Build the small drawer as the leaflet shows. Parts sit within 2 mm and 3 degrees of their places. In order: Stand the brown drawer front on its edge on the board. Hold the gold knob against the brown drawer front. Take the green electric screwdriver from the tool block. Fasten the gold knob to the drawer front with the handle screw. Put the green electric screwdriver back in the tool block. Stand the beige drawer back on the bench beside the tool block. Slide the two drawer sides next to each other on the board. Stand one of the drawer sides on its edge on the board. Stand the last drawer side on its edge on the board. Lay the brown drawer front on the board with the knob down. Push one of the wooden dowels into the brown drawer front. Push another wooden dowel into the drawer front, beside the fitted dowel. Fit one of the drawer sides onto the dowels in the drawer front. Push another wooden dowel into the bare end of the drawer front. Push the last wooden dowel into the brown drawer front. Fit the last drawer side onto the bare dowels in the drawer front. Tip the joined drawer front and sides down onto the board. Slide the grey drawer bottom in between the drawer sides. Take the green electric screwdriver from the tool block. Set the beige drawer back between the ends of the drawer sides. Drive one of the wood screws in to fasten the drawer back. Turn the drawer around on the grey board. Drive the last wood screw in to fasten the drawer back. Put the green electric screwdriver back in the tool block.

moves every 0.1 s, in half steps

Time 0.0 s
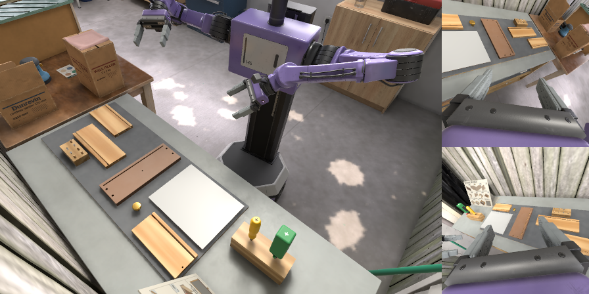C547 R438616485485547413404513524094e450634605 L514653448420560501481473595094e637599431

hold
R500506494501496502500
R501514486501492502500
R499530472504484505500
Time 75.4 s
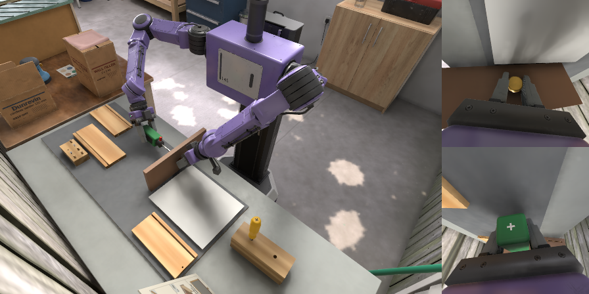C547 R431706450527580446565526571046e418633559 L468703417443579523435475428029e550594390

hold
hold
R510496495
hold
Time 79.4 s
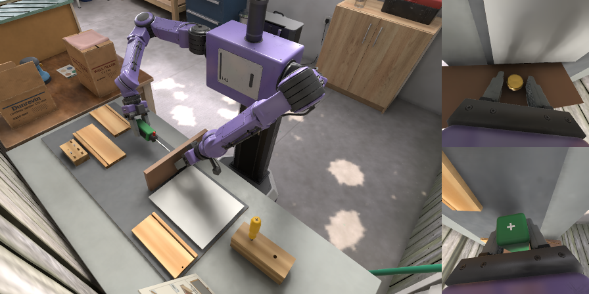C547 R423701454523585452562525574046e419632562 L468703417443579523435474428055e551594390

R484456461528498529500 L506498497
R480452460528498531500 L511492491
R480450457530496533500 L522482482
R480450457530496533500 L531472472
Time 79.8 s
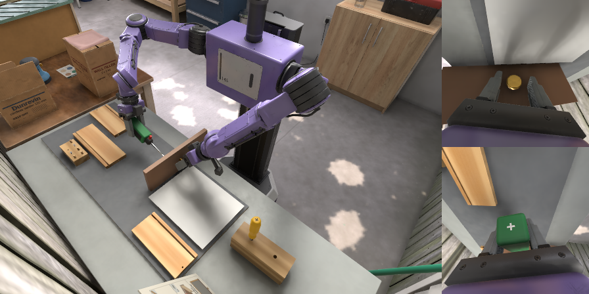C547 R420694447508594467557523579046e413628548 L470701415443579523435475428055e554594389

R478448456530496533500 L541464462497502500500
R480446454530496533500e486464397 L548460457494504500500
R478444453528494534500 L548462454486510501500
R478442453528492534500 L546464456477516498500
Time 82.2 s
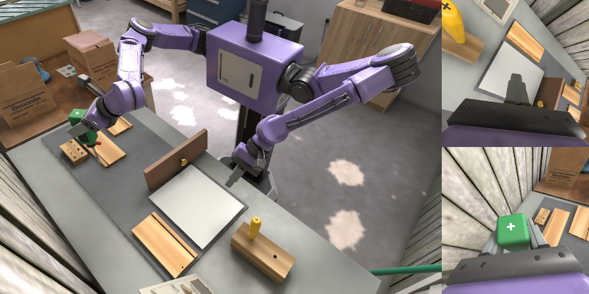C547 R398636395418556504506500600046e435604476 L511671371447579468417460540000e609583402

L515490487487508499500e588638461
L511488488487508499500e568626476
R499498504 L515484484482512499500e565654486
L523480475477516498500e559694498
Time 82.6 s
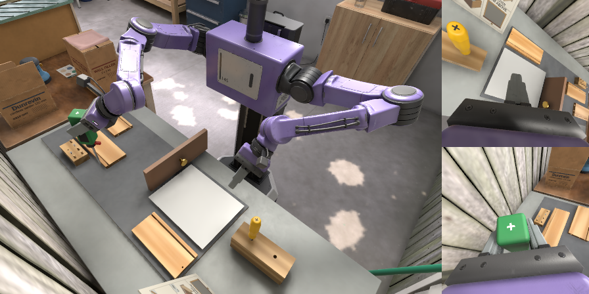C547 R398636395418557504506501600046e435604476 L513669369446576465419464547000e624609396

L530478468472520498500e549710515
L534474463467522497500e531678531
L537472460463522496500e522626542
L537468460460524496500e522578547
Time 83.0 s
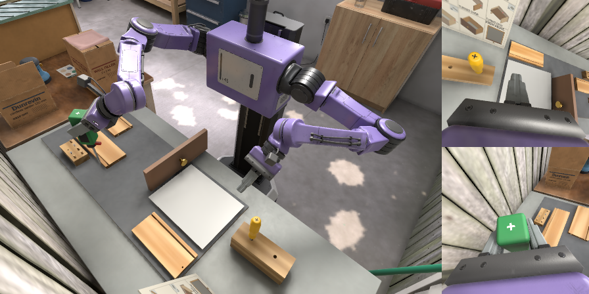C547 R398636395418556505506500600046e435604476 L518664362441570459427476564000e631642400

L535470462462524497500e522556547
L535470462463524499500
L531474466467520497500
L523480475474516498500
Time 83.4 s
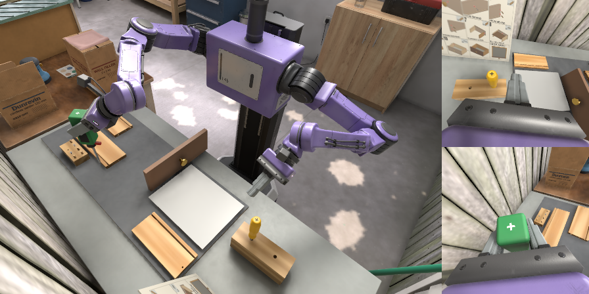C547 R398636395418556505506500600046e435604476 L525659355436560453437494578000e635652409

L515486484483510498500
hold
hold
hold
hold
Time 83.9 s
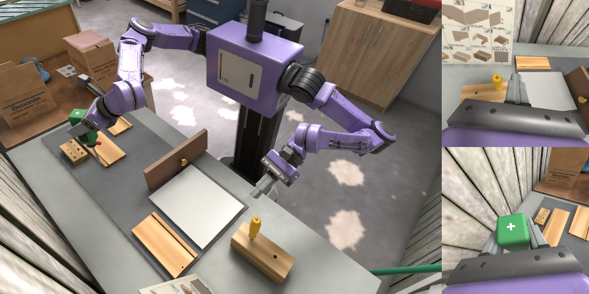C547 R398636395418556505506500600046e435604476 L527657353434557451441500581000e635654411

B500500504
B500500512
B500500523
R504496498 L503500500 B500500533
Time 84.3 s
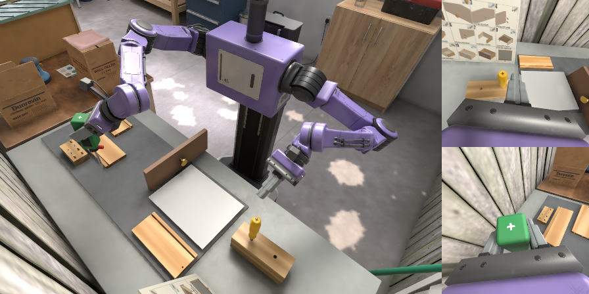C547 R402636389418557501501501600046e435604473 L533657352437558448437500578000e638654414

L506500500 B500500543
R504498499 B500500551
R504498499 B500500559
B500500566
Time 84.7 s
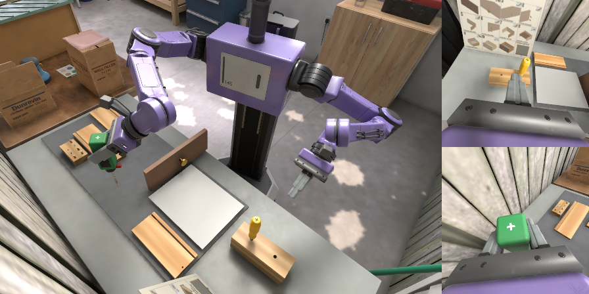C547 R422636368418557488486500599046e441604458 L557657353445558439426500567000e650654429

L503500500 B500500572
R503496501500498500500 B500500576
B500500579
B500500581
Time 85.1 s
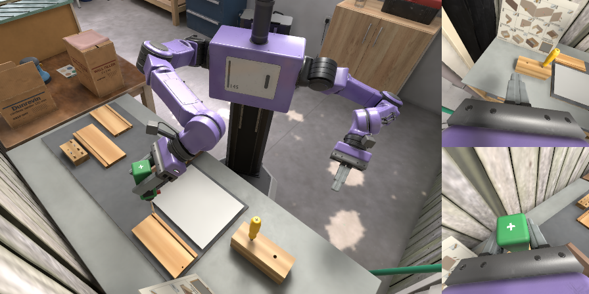C547 R456636344424557469463500593046e453604436 L590657360461558428412500548000e663654455

R501498502 B500500582
B500500581
B500500579
B500500576
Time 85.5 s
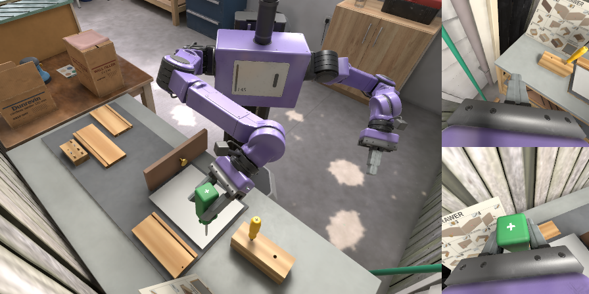C547 R495636329433557452442500581046e471604417 L622657376479558421403500526000e670654486

B500500572
B500500565
R498498502 B500500558
B500500550
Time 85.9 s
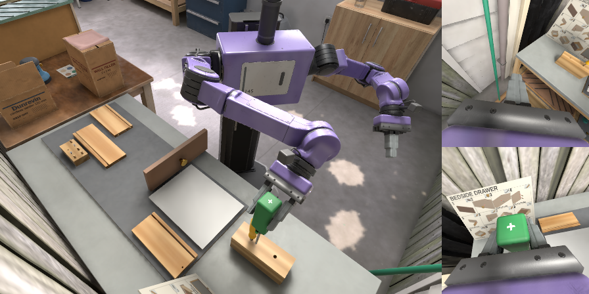C547 R528636323443557440428500569046e488604405 L644657393494557418400500508000e670654511

R496498502 L498498500 B500500542
B500500532
L496498500 B500500522
R496498500 B500500512
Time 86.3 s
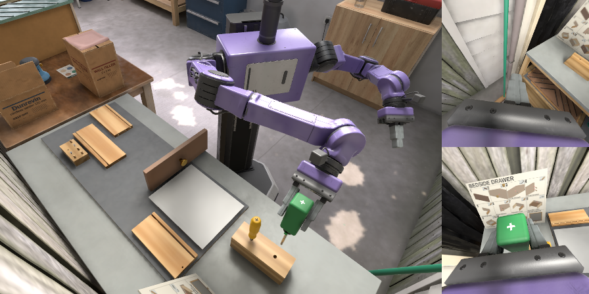C547 R543636323449557435422500562046e498604400 L652657403501557418400500499000e668654524

R494498499500502500500 L496500498
hold
hold
hold
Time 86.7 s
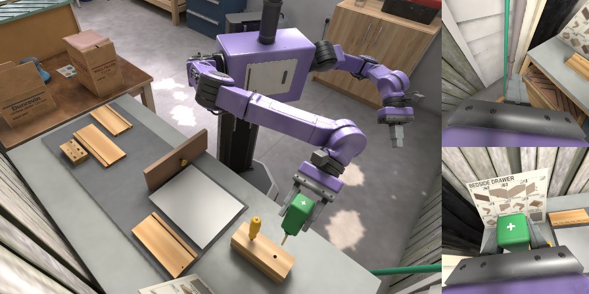C547 R543636323448557436422500563046e498604400 L652657403501558418400500499000e669654525

hold
R500510502
R500524502
R498550502
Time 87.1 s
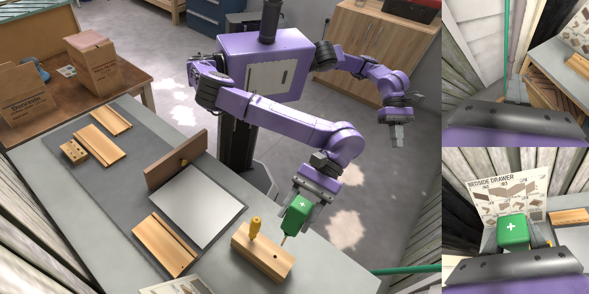C547 R543638323448556436422500563046e498604400 L652657403501557418400500499000e669654525

R498566502
R500578502e495532489
R500574502e497534490
R500562502e499530492
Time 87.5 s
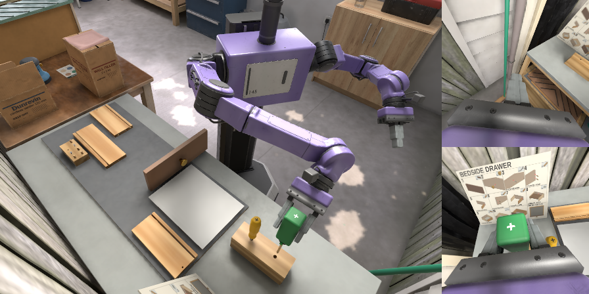C547 R543653323448556436422500563046e498609398 L652657403501558418400500499000e669654525

R500548502
R500538502
R500532502
R500534502
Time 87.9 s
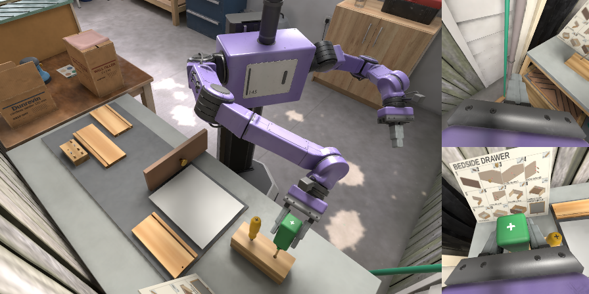C547 R542660323448556436422500563046e498613397 L652657403501558418400500499000e669654525

R500538502
R500548500
R500554500e503532494
R500552502
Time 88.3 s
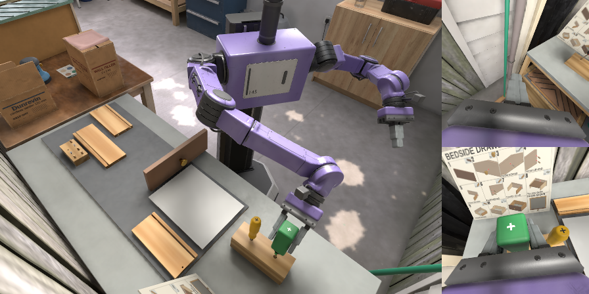C547 R543668323448556436422500563046e499616396 L652657403501557418400500499000e669654525

R500542502
R500526502
R500514502
hold
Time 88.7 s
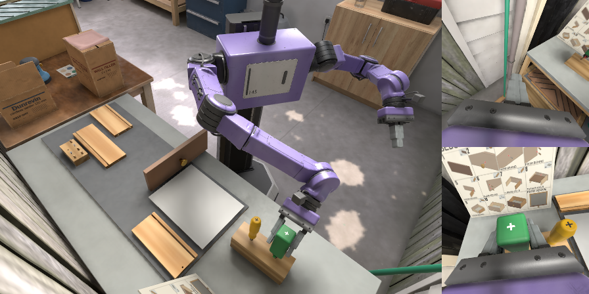C547 R543675323448557436422500563046e500620396 L652657403501558418400500499000e669654525

hold
R500498500
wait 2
L489500493500498500500
R500498502500500500514 L476500481502494500500
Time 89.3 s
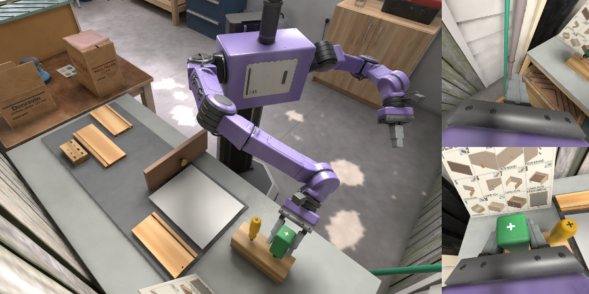C547 R543675323448557436422500563046e500620396 L652657402501558418400500498000e669654524

L454498462502488500500e542402453
R500498500500500500529 L438498446504482500500
R502500502 L425500436504480500500e536298388
R503496506 L422500432504478500500
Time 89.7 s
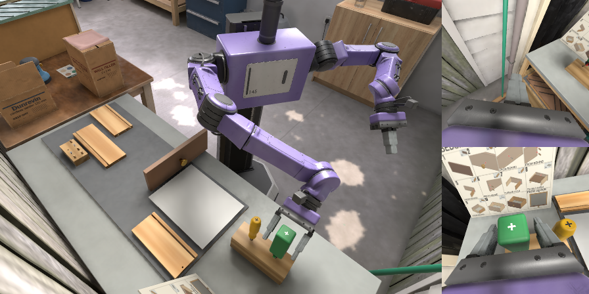C547 R543674323448556436422500563075e500620396 L642657394510559420401500488000e677628511

R514484520 L418502431504480500500
R528468536 L421500436502482500500
R542454552 L436500450502484500500
R547444560500498500500e519466510 L454500464502490502500
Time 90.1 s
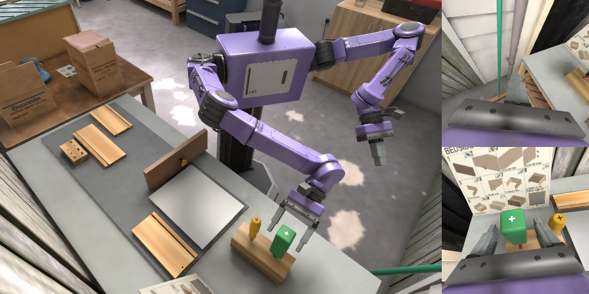C547 R547670329448557436422501563075e502616397 L629658382519561423403501476000e671602486

R534436551500492500500e499462508 L476498483500494502500
R514432532502486500500e473462505 L491498495
R484428502504474500500e434462500
R456428478504466499480e402472496 L498500500
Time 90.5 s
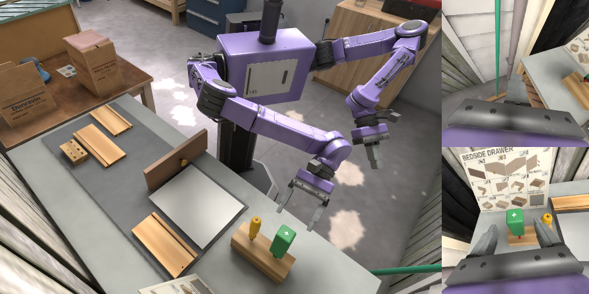C547 R551659335453557433418500558075e498609398 L626657380521561424404500473000e668599481

R438436462504460499500e377484499
R433446457506456501471e372498504
R431466455506454501500e374510511
R433480457504454500482e379522515
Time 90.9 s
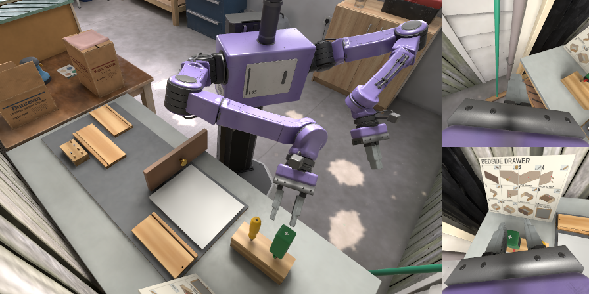C547 R539647328474560424405499531037e475607398 L625658380521561424404500474000e668599481

R433494457504456500500e384530522
R433498457504456500481
R431502457504454500500
R432504459504454499500
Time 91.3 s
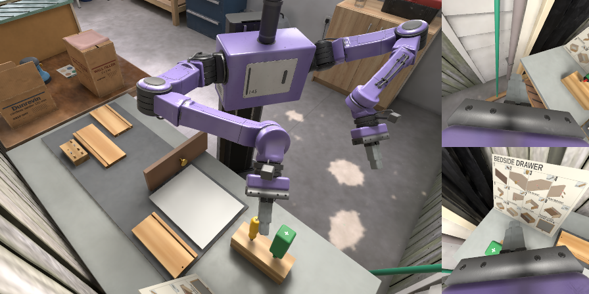C547 R527647320496562422400498503000e455612403 L626658380521561424404500474000e668599481

R432514461506454499500
R436530462506456501500
R438556464504458500500e448546528
R442580467504460500500
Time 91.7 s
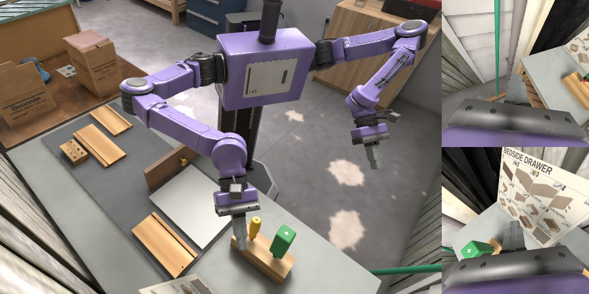C547 R515652313518565426403499475000e443619409 L625657380521561424404500474000e668599481

R443596469504462499500
R449596472502466498500
R460578479502474500500
R472554484500482500500
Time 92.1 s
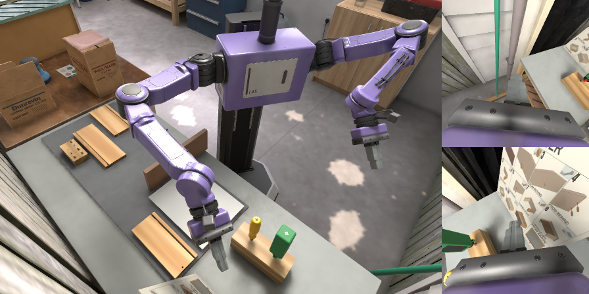C547 R506667308532566433410500457000e438626412 L625658380521561424404500474000e668599481

R485528492500490500500
hold
hold
hold
hold
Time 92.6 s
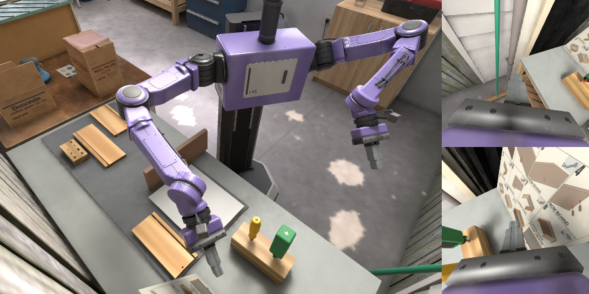C547 R503672307536566435413500452000e438627413 L626658380521561424404500474000e668599481

hold
R502500500
R502500498
hold
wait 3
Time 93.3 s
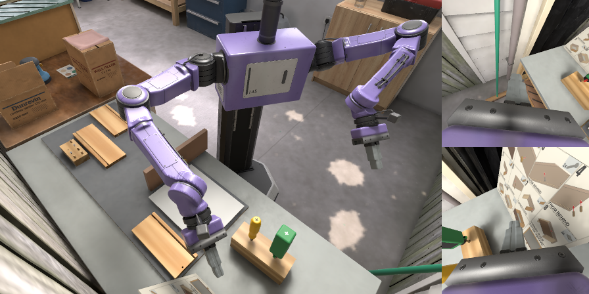C547 R504672306536567435413500452000e438627412 L626658380521561424404500474000e668599481

B500500496
B500500489
B500500480
R498500502 B500500471
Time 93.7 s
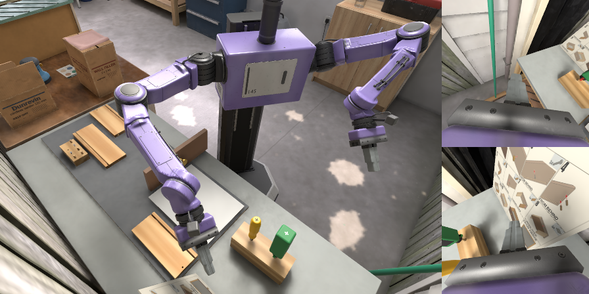C547 R496672308534567433411500455000e436627415 L621658376518561423403500477000e668599477

L496498500 B500500463
R496500502 B500500456
B500500449
L498500498 B500500443
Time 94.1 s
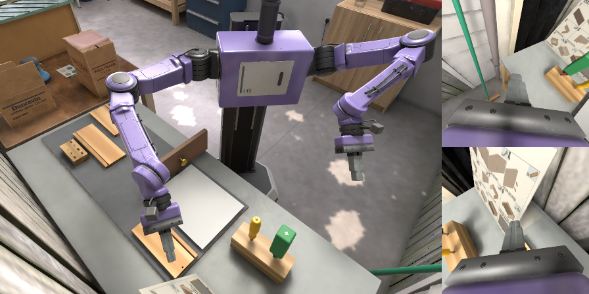C547 R470672316524567429405500468000e426627429 L603657367507561421400500491000e663599461

B500500437
R498500500 B500500432
B500500427
B500500423
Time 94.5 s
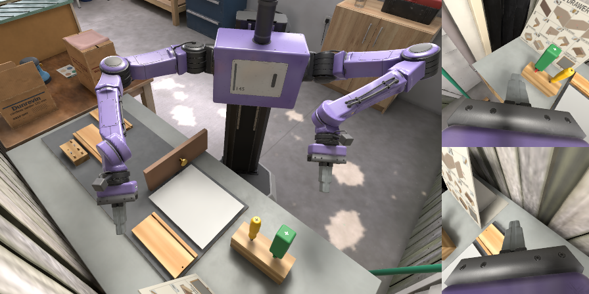C547 R433672335509567426401500488000e414627454 L574657356491561421401500512000e653598437

B500500419
R499500502 B500500417
B500500416
B500500416
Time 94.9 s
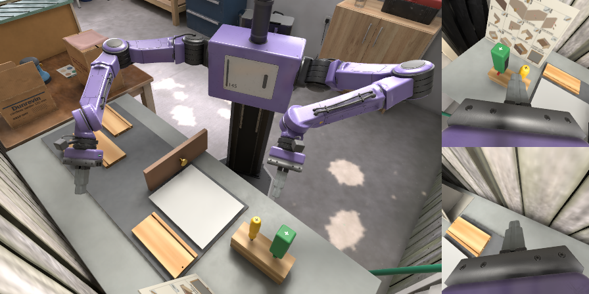C547 R396673366491567426401500512000e406627486 L538657353472561426407500535000e634598412

B500500415
B500500416
B500500418
B500500421
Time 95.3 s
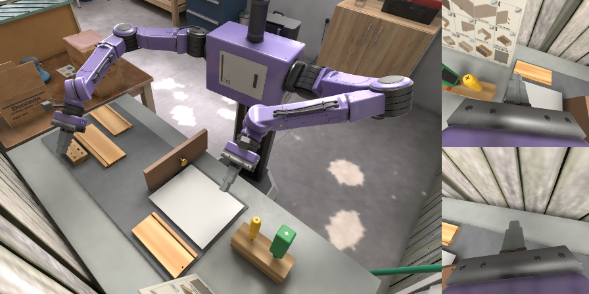C547 R371673401475567430406500534000e407627520 L506657357457561434416500555000e610598392

B500500425
R501498499 B500500429
B500500434
B500500439
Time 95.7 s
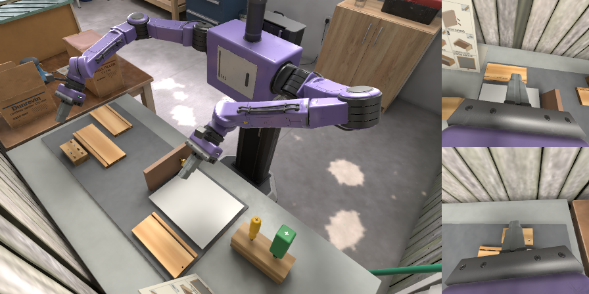C547 R353672439461567437415500553000e414627548 L476657368444561445430500571000e585598379

B500500446
R501500498 B500500453
L503500499 B500500460
B500500468
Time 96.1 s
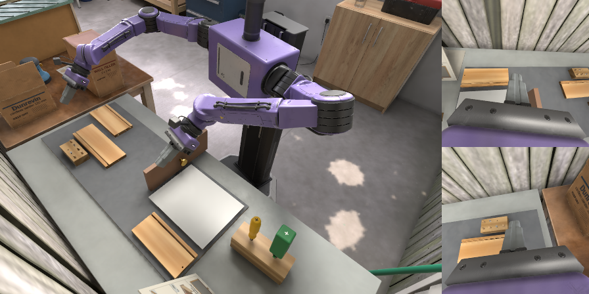C547 R346672469451567443424500566000e422627565 L456657380436561454442500582000e567598374

R501500498 B500500476
R502498496 B500500484
L504500497 B500500492
R502498496
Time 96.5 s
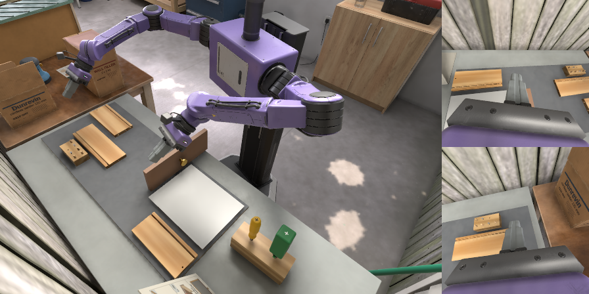C547 R345672477449567445427500569000e426627571 L452657383434561457445500584000e561599373

hold
L500500500
hold
hold
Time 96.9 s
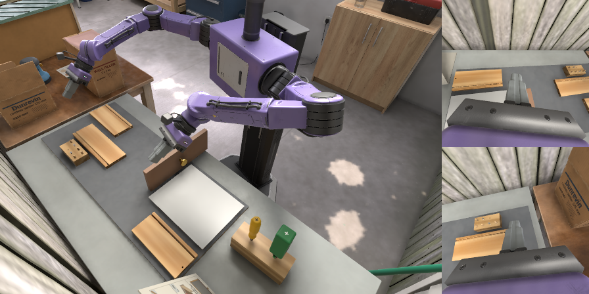C547 R345672476449567446427500569000e426627571 L452658383434561457445500584000e561599373

hold
R500500500
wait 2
R500516500 L490508508500498500500
R501534498 L476520518500496500500
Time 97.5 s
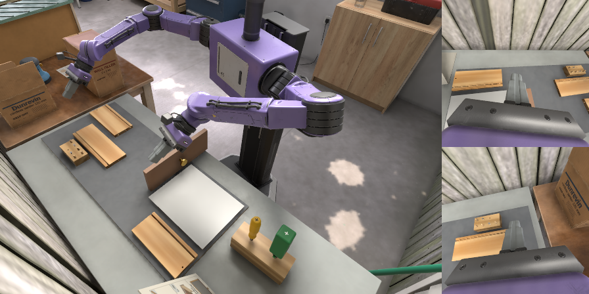C547 R345672476449567446427500569000e426627571 L452658383434561457445500584000e560598373

R500564496 L455538534501494498500
R498588495500498500500 L438552548502492496500
R500604496 L426564560502490496500
R500604496e491534476 L421568565503488499500
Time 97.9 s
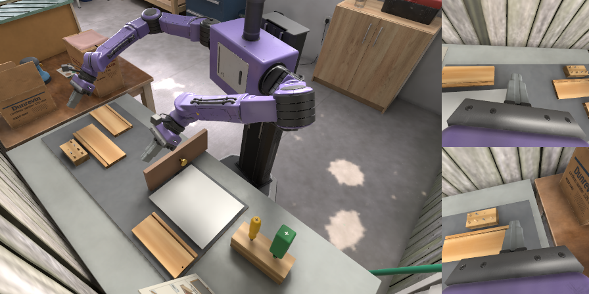C547 R345685475449567445427500568000e425630569 L443665389437562454442500581000e541597377

R502586496e495532482 L420570569503488499500
R502558496 L420570569503488499500
R503530499 L420570569503490497500
L419570566503488497500
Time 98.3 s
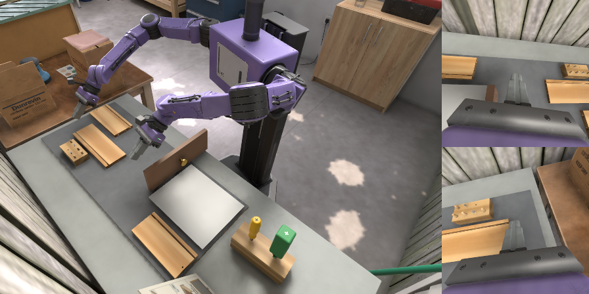C547 R345700475449567445427500568000e424635566 L427680403442564450435500576000e517602387

L419570566503488497500
L421570565501488498500
L424566564501490498500
L428562559503490499500
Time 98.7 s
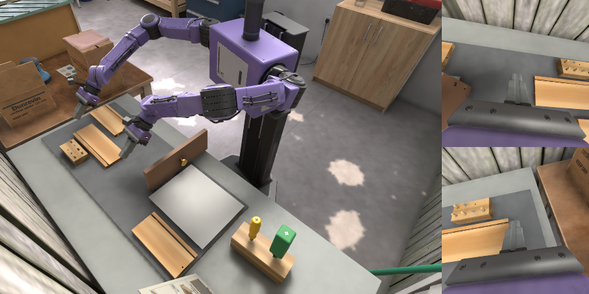C547 R346700475449567445427500568000e424635566 L414691414447566447430500571000e499614401

L443548546503492499500
L459534532
L478516514500498500500
hold
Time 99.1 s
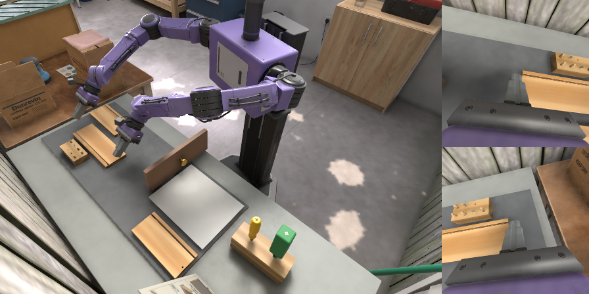C547 R345700475449567445427500568000e424635566 L403700422450567445426500567000e493623412

R501500498
hold
hold
hold
hold
